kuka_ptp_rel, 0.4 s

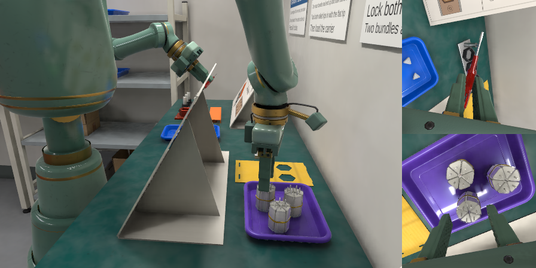R joints 71 80 -120 99 -119 48 70, 279 -487 72, 0 -1 -100, -81 -58 0, 50. L joints 32 16 -59 104 39 -71 -71, 452 -47 194, 52 -51 -69, 20 -71 68, 12. Torso joints 465. Base. Camera -136 -860 360, 53 78 -33, 82 -57 -1

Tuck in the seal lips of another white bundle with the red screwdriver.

R: PTP_REL {A1 -5.13, A2 -4.94, A3 -0.03, A4 -6.38, A5 4.04, A6 -6.57, A7 0.90}
L: PTP_REL {A1 -0.03, A2 0.03, A3 0.00, A4 0.08, A5 -0.02, A6 -0.02, A7 0.02}
L: GRIP(0.0)
